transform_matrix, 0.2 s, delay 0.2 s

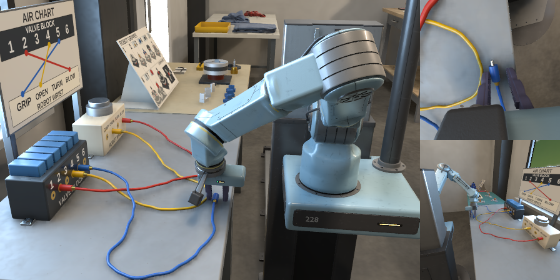R 204 -290 20, -32 0 -95, 2 100 0, 27. Camera 1095 -186 524, -92 -11 -38, -12 99 0
matrix: -0.947 0.015 -0.320 0.204 0.016 1.000 0.000 -0.290 0.320 -0.005 -0.948 0.020; gripper: 0.027

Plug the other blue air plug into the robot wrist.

matrix: -0.948 0.013 -0.319 0.202 0.014 1.000 -0.001 -0.289 0.319 -0.005 -0.948 0.015; gripper: 0.001
